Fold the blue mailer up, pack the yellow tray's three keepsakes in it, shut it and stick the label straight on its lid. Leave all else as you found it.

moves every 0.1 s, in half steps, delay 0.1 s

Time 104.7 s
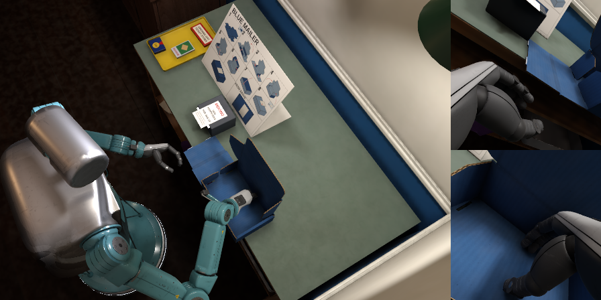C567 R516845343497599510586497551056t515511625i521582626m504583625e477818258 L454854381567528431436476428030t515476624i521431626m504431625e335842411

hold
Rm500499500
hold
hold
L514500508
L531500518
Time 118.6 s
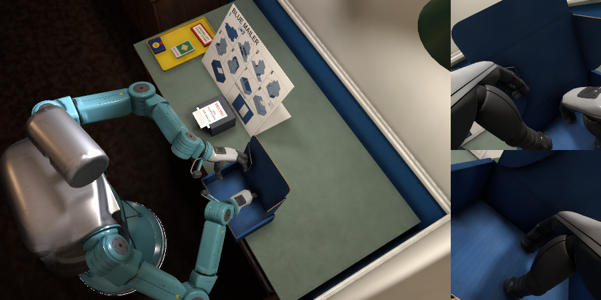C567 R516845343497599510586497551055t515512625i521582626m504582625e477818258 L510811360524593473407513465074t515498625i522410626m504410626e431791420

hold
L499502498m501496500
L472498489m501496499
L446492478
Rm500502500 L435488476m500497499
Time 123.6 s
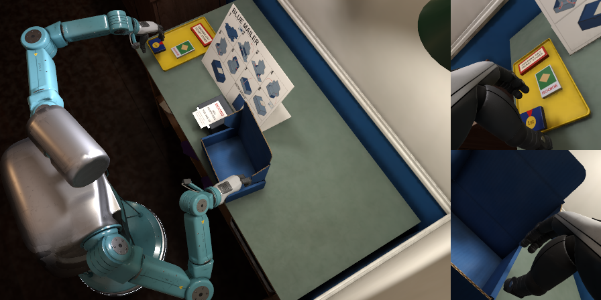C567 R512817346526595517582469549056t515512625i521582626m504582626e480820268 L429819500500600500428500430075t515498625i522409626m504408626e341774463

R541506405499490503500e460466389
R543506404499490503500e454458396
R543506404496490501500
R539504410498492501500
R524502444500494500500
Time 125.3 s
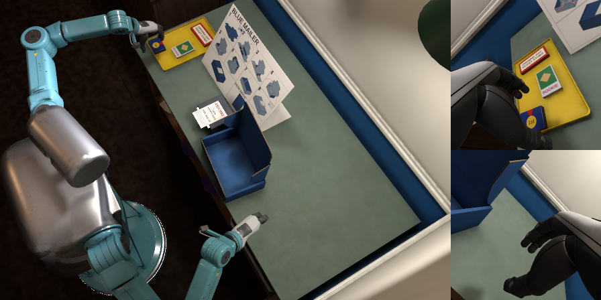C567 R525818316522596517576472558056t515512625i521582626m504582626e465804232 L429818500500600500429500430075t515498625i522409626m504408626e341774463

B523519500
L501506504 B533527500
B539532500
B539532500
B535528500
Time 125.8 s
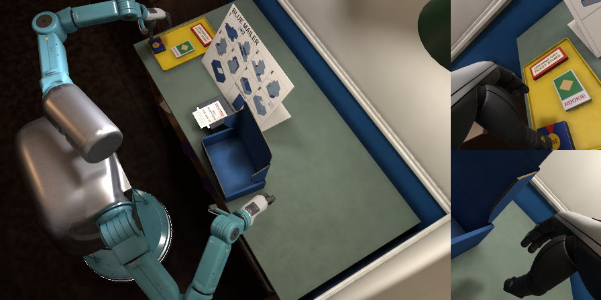C567 R532818335522596517576472558056t515512625i521582626m504582626e472804248 L436819519500600500429500430075t515498625i522409626m504408626e347774480

B526521500
R499500496 B514512500
hold
R498498494500500500500
R499500498
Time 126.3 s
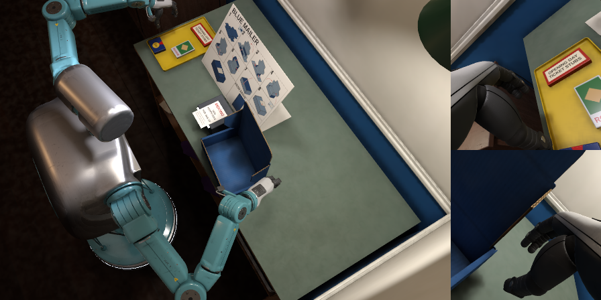C567 R537818346522596517576472558056t515512625i521582626m504582626e477804262 L440819531500600500429500430075t515498625i522409626m504408626e353774494

L501502502
hold
hold
hold
hold
R492494467500504500500 L543502505500508500500i499502500m500502500
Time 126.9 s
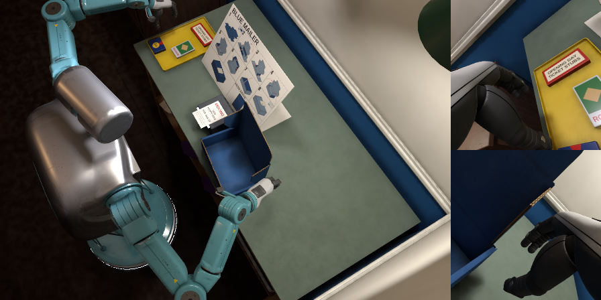C567 R536818346522596517576472559056t515512625i521582626m504582626e477804262 L440819530500600500429500430075t515498625i522409626m504408626e352774494

R481488434500510500500e448502464 L585502510500514500500t500497500i499503500m500504500
R478488421500512500500 L602504510500518500500i500503500
R477488419500512500500 L600506511500518500500
R476486419498512501500 L597514512500516500500t500501500i501500500
R478488425499512503500 L590528511502514499500t500493500i500505500m500503499
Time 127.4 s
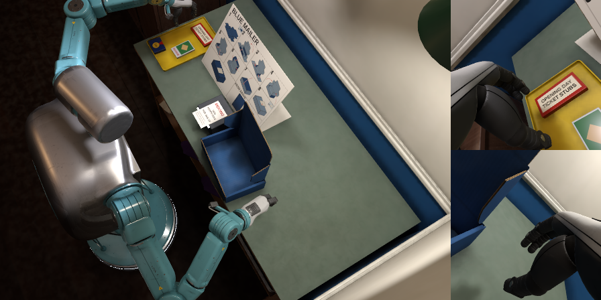C567 R532815328524596515581472551056t515512625i521582626m504582626e464809256 L463820533500600499420499440070t515496625i521412626m504411626e371774497

R488492451 L572556509502508499500t500500499i500501500m500501500
L552572506t500496500i499503500m500502500e555522492
L526552505t500501500i500498500m500499500
L507518502502500499500
hold
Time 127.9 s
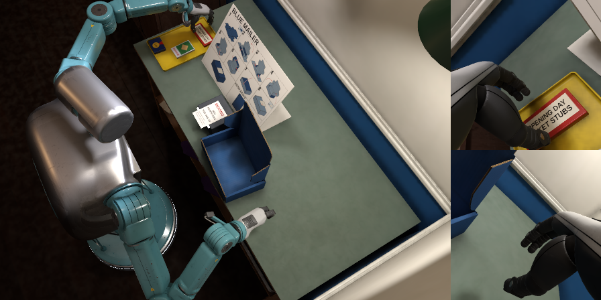C567 R529814320523596514583473548056t515512625i521582626m504582626e457813256 L477832535500600500417499444065t515493625i521414626m504413625e389778496

hold
L500528500
L502554499500502500500
L502558499
L500546500
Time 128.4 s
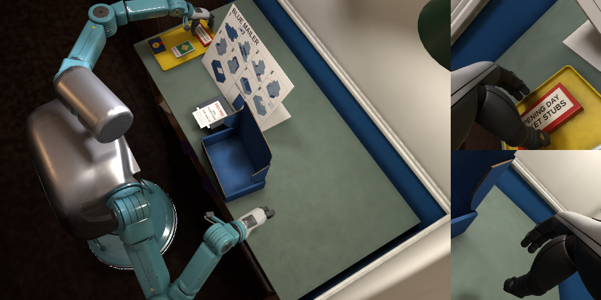C567 R529814320523596514583473548056t515512625i521582626m504582626e457813256 L477840535500600500416500445066t515494625i521413626m504412625e390781496

L499526498
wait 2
L500500500
Lt500499500i500502500m500503500
Lt500493500i500508500m500508500
Lt500490500i500511500m500511500
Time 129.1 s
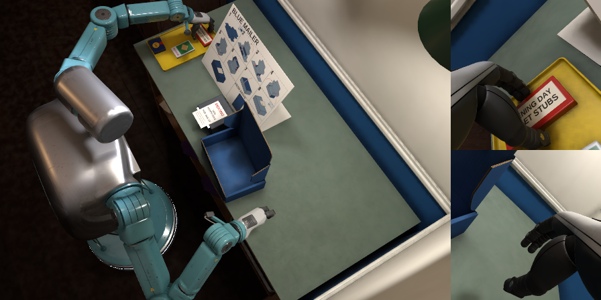C567 R529814320524596514583473548056t515512625i521582626m504582626e457813256 L477844535500600500416500445065t515493625i521414626m504414625e390783495

Lt499500500i500499500m499500500
Lt500496500i500502500m500501500
Lt500490499i500505499m500502499
L500496500t501483498i499511499m500506499
L499470498t501486498
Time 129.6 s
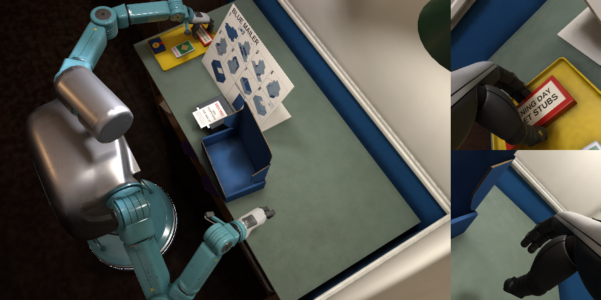C567 R529814320523596514583473548056t515512625i521582626m504582626e457813256 L477844535500600500416500445052t515486625i521420625m504419625e390783495

L496442495t501484498i500511499m500508499
L488420479
L476414460e459460509
L465432436
L455458416500502500500
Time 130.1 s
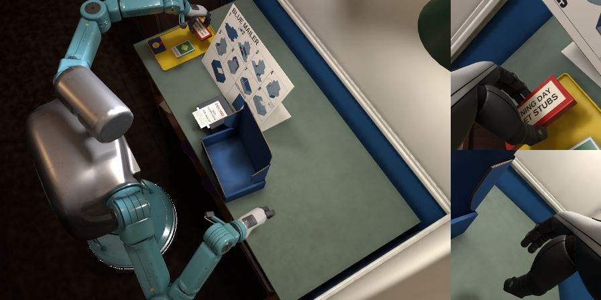C567 R529814320524596514583473548056t515512625i521582626m504582626e457813256 L474827528500600501416500445050t515486625i522421626m504421625e384777497

L451476405
L451480401498502501500
L459484398498504501500
L471486396498504501500
L489492393498504501500
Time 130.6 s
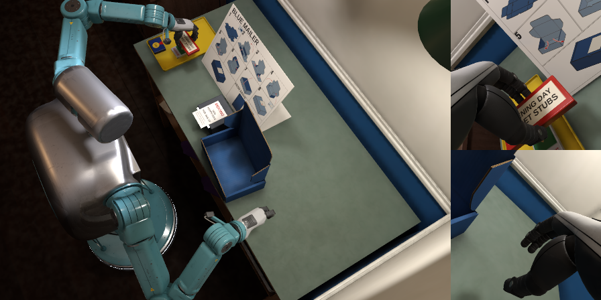C567 R529814320523596514583473548056t515512625i521582626m504582626e457813256 L462820502501600501415501447050t515486625i522421626m504421625e368774497

L505496391498506501500e530492501
L523498391e555492503
R500500500 L532498394498504501500e573492500
L537500394498506501500e580496497
L535500395498506501500e588496490
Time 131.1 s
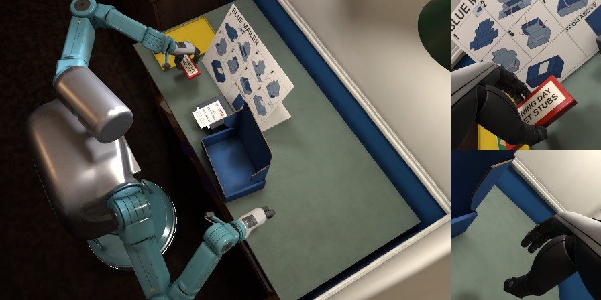C567 R529814320524596514583473548056t515512625i521582626m504582626e458813256 L466819474501600500413501450050t515486625i522421626m504421625e377773497

L535502395499506503500e596494483
L537500396500506500500e598494476
L537500396500506500500e600496466
L535500395500506500500e599496458
L530500394e597496450
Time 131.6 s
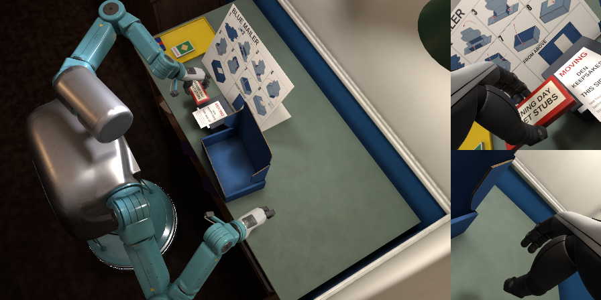C567 R529814320524596514583473548056t515512625i521582626m504582626e457813256 L476819445500600500411500455050t515486625i522421626m504421625e403771492

L523500393498504501500e590496444
L510500391497506499500e582496439
L499500391499506498500
L497500392500504500500
L505500391500504500500
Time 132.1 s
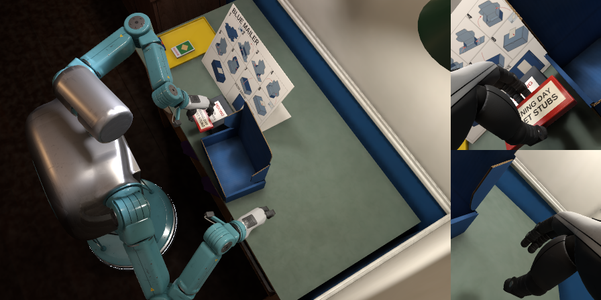C567 R529814320523596514583473548056t515512625i521582626m504582626e457813256 L479819416500600500409500459050t515486625i522421626m504421625e427770476

L521500393500506500500
L541500401500506500500e557496408
L562500414e546494414
L577502426e537500417
R500500500 L588510439497502499500e528506423
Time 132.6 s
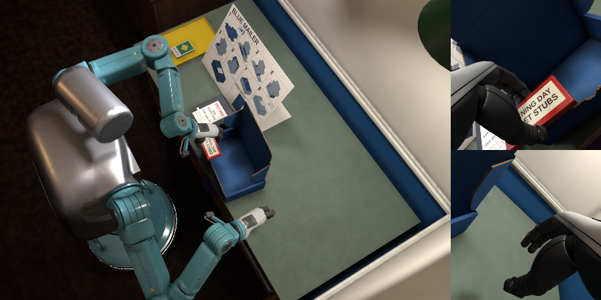C567 R529814320523596514583473548056t515512625i521582626m504582626e457813256 L490820390499600501407500462050t515486625i522421626m504421625e444770453

L588520449
L568544465
L547568478e509550462
L525582493e502580478
L509584501e493586492
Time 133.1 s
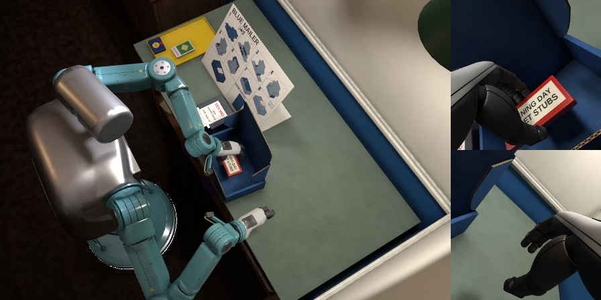C567 R529814320523596514583473548056t515512625i521582626m504582626e457813256 L507831378499600500407499463050t515486625i522421626m504421625e449776435

L501570502e490570495
L501550502e490552497
L501526502e495530498
hold
L498500501502500499500
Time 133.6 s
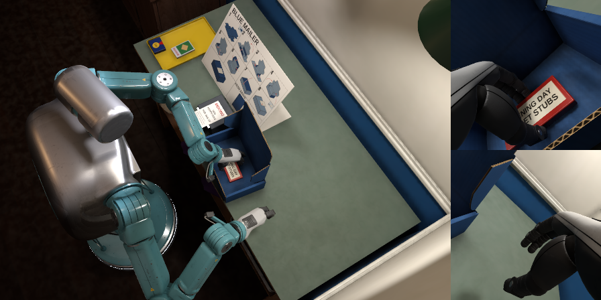C567 R529814320523596514583473548056t515512625i521582626m504582626e457813256 L508844379500600499407500463050t515486625i522421626m504421625e448793433

hold
L500500500t500488498i499508499m500505499
Lt500496500i500503500m500502500
Lt500501500i500499500m500499500
Lt500501500i500498500
Lt500501500i500498500m500498500
Lt500502500i500498500m500497500
Lt500506500i500495500m500494500
Lt500510500i500490500m500490500
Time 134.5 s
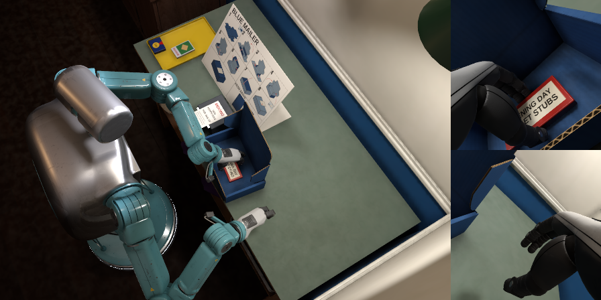C567 R529814320523596514583473548056t515512625i521582626m504582626e457813256 L508844379500600500407500463055t515488625i521418626m504418625e448793433

Lt500510500i500490500m500490500
hold
hold
hold
hold
L500498500
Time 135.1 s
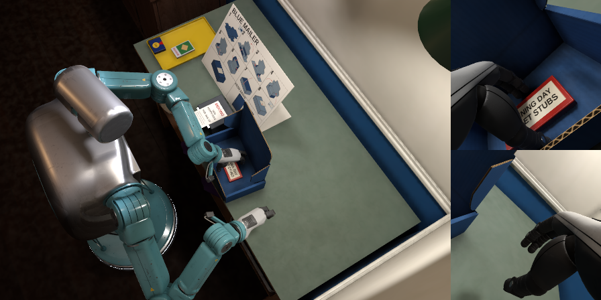C567 R529814320523596514583473548056t515512625i521582626m504582626e457813256 L508844379500600500407500463078t515500625i521407626m504407625e447793433

hold
hold
L500494500
L500470500
L498444501
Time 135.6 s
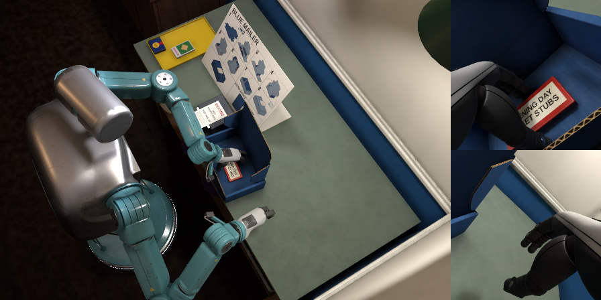C567 R529814320523596514583473548056t515512625i521582626m504582626e457813256 L508843379500600500407500463078t515500625i521407626m504407625e448792433

L489422504e507458512
L476412511e506436526
L451424523e498428546
L426446537e488434563
L412468551e478440572
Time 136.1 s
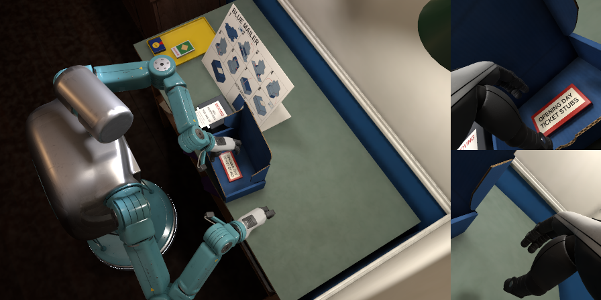C567 R529814320523596514583473548056t515512625i521582626m504582626e457813256 L500823382501600500407501463078t515500625i521407626m504407625e448779439

L410482560e472460577
L422490575e462484585
L441496591e451496591
L465500603e439500594
L484502609e430502591
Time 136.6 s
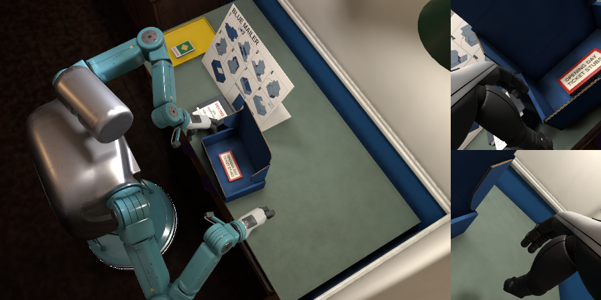C567 R529814320523596514583473548056t515512625i521582626m504582626e457813256 L480819402501600500407501463078t515500625i521407626m504407625e439771461

L500500611e425502584
L508502610501504502500e420508578
L505502607501514502500e412516572
L495500600500524500500
L487500589500532500500
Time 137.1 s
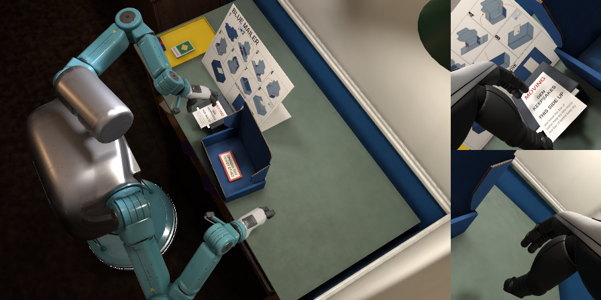C567 R529814320523596514583473548056t515512625i521582626m504582626e457813256 L480820431500600500405500470078t515500625i521407626m504407625e418773484

L482500577500538500500
L480500572500540500500
L480502570500538500500
L480502570502538499500
L480500570502540499500
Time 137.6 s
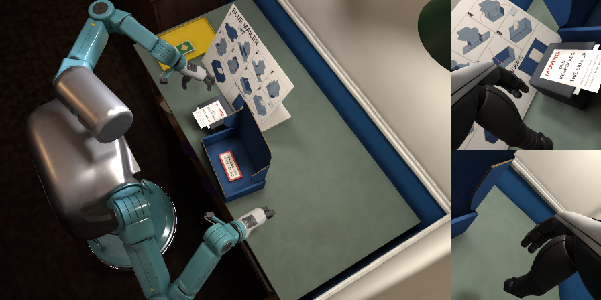C567 R529814320523596514583473548056t515512625i521582626m504582626e457813256 L475820452500600500400500504078t515500625i521407626m504407625e393775495

L480500570500540500500
L481502569500538500500
L481500569502538499500e467498502
L480500570502540499500e481498501
L480500570501540502500e487502501
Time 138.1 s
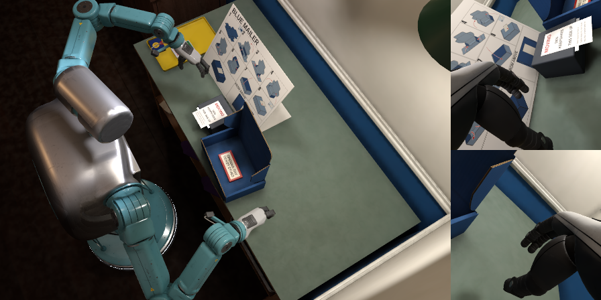C567 R529814320524596514583473548056t515512625i521582626m504582626e457813256 L469820471501600500408501539078t515500625i521407626m504407625e379776497

L480502570501540502500
L481500569502540499500
L481500569502540499500
L480502570501540502500
L480506570501538502500
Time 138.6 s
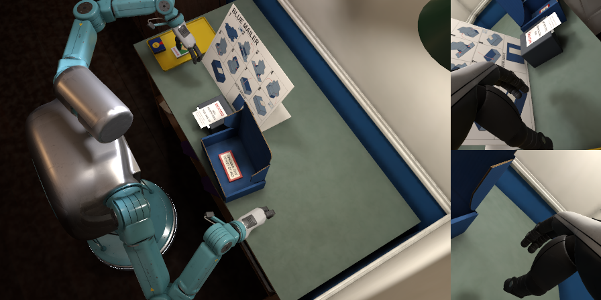C567 R529814320524596514583473548056t515512625i521582626m504582626e457813256 L464820490500600500428501569078t515500625i521407626m504407625e379777497

L479518579502534499500
L477534586502528499500
L475554587503516501500
L478564577503506501500e538514492
L486544546
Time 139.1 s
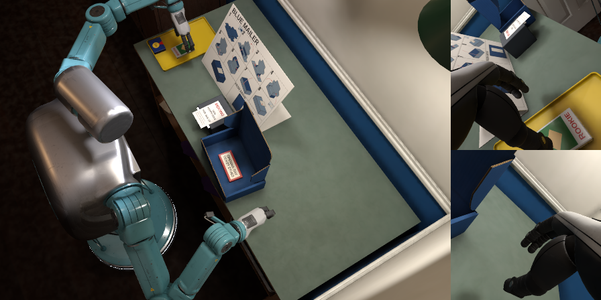C567 R529814320524596514583473548056t515512625i521582626m504582626e457813256 L458828511500600499447501585078t515500625i521407626m504407625e389780496

L496516517
hold
hold
L499528498
L497554497
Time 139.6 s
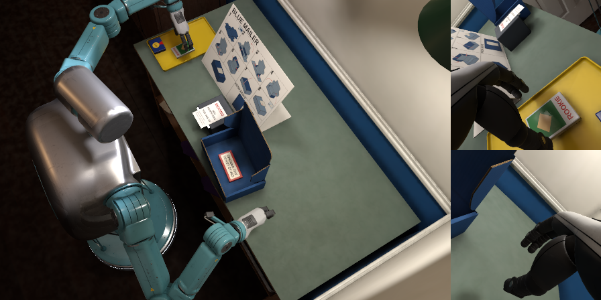C567 R529814320524596514583473548056t515512625i521582626m504582626e457813256 L457833515500600500447500585078t515500625i521407626m504407625e392781495

L497558499
L500546500
L500526500500502500500
hold
hold
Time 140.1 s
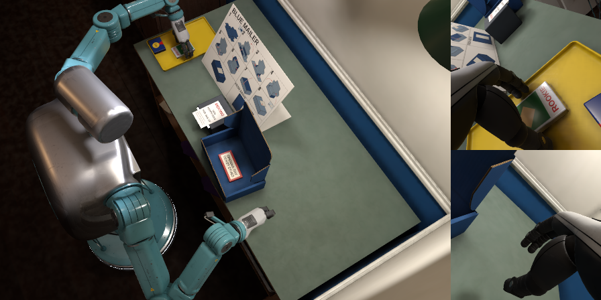C567 R529814320523596514583473548056t515512625i521582626m504582626e457813256 L456844515500600500448500585078t515500625i521407626m504407625e393787494

hold
Lt500496500i500504500m500506500
Lt500490500i500510500m500511500
Lt500490500i500511500m500512500
Lt500490500i500511500m500511500
Lt500491500i500504500m500505500
Lt500502500i500500499m500500499
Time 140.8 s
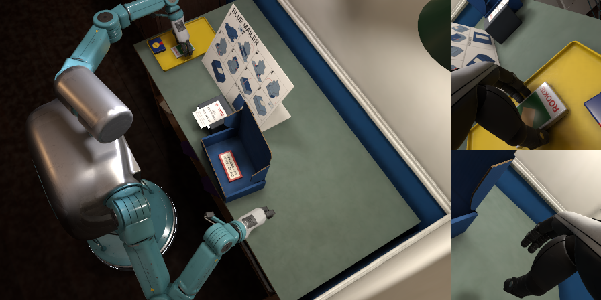C567 R529814320523596514583473548056t515512625i521582626m504582626e457813256 L456844515500600500448500585057t515490625i521419626m504419625e393787494

Lt500496499i500503499m500501499
Lt500490499i499508499m500504499
Lt501485498i499510499m500505499
Lt501486499
L499484498t501484498i500511499m500507499
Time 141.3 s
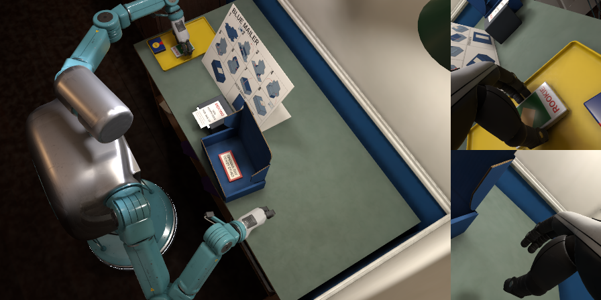C567 R529814320523596514583473548056t515512625i521582626m504582626e457813256 L456844515500600500448500585054t515489624i521421625m504420625e393787494

L499458496
L497432486500498500500
L492414469500494500500e454462513
L498424445500486500500e443466513
L514454420500476500500e445482508
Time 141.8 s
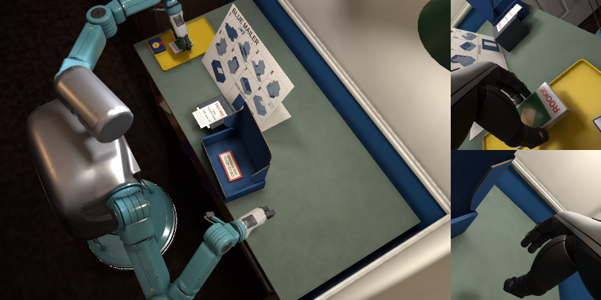C567 R529814320523596514583473548056t515512625i521582626m504582626e457813256 L455831512500600500446500584053t515489624i521421625m504421625e386781496

L529478401498468501500e455492504
L535486395497464499500e467494502
L535490395497464499500e481494501
L535492395497464499500
L535494395499464498500
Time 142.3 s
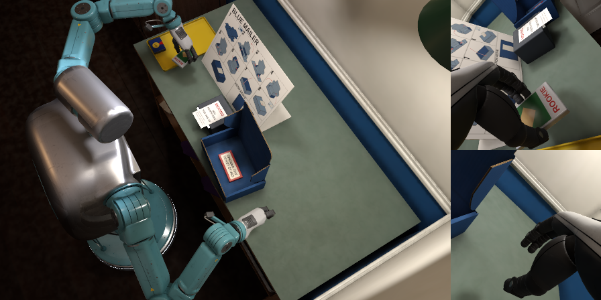C567 R529814320523596514583473548056t515512625i521582626m504582626e457813256 L462824487500600501424499565053t515489624i521421625m504421625e376778497

L535492395499464498500
L535490395497464499500
L535492397497462499500
L535492397498462501500e571486490
L535492395498464501500e584484485
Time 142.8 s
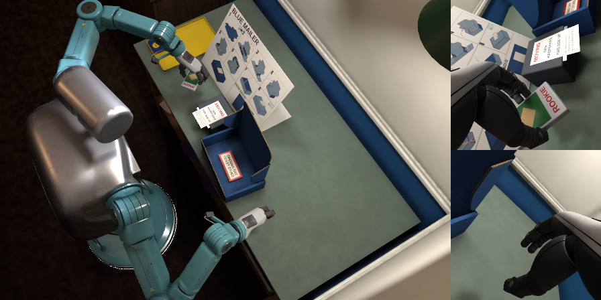C567 R529814320523596514583473548056t515512625i521582626m504582626e457813256 L471822458500600501407500537053t515489624i521421625m504421625e383776497

L533490395499464498500
L528492395499462498500
L518494395497464499500
L505496391498468501500
L495498391500470500500e603488433
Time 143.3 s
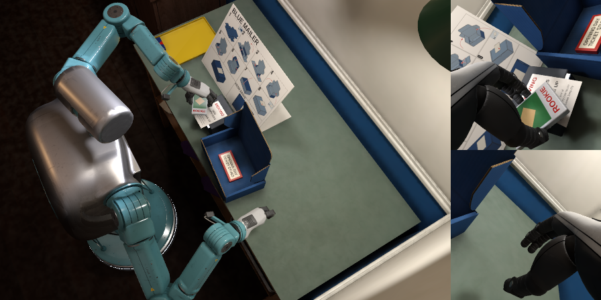C567 R529814320523596514583473548056t515512625i521582626m504582626e457813256 L479820430500600500400500504053t515489624i521421625m504421625e409774489

L493498391499470498500e599486422
L502500392497470499500e598492405
L519502394498466501500e595496391
L542502403501468502500
L561500413500476500500
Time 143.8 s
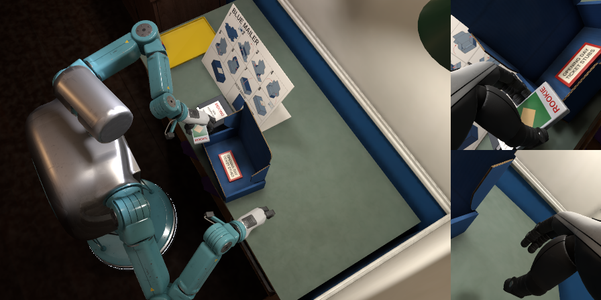C567 R529814320523596514583473548056t515512625i521582626m504582626e457813256 L480820401500600500403500475053t515489624i521421625m504421625e436772466

L575502427500484500500
L589506440
L587520454e521508432
L574542463e513518446
L551562476t500483498e508536460
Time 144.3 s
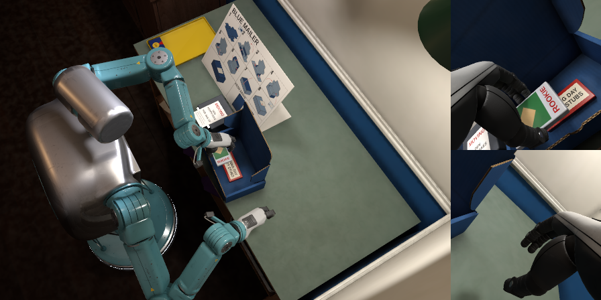C567 R529814320523596514583473548056t515512625i521582626m504582626e457813256 L500821382499600501407499462053t515489624i521421625m504421625e448773440

L528578489e501562480
L512576498e495570493
L504560499e491562499
L500536500e494540500
L500516500
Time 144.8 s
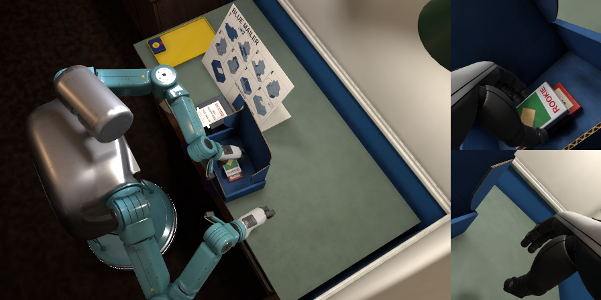C567 R529814320523596514583473548056t515512625i521582626m504582626e457813256 L508839379499600500407500463053t515489624i521421625m504421625e449787434

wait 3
Lt500492500i500505500m500503500
Lt500499500i500501500m500501500
Lt500501500i500499500m500499500
Lt500501500i500498500m500498500
Lt500502500i500498500m500497500
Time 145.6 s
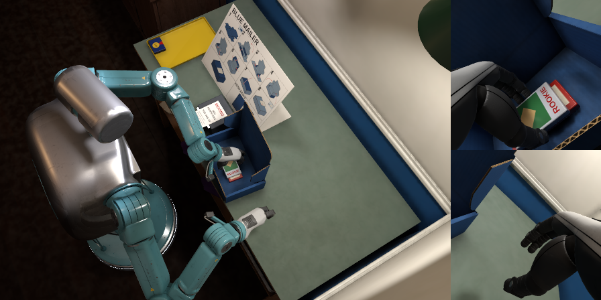C567 R529814320523596514583473548056t515512625i521582626m504582626e457813256 L508841379500600500407500463057t515491624i521420625m504420625e448789434

Lt500502500i500497500m500497500
Lt500506500i500493500m500493500
Lt500504500i500493500
Lt500502500
hold
hold
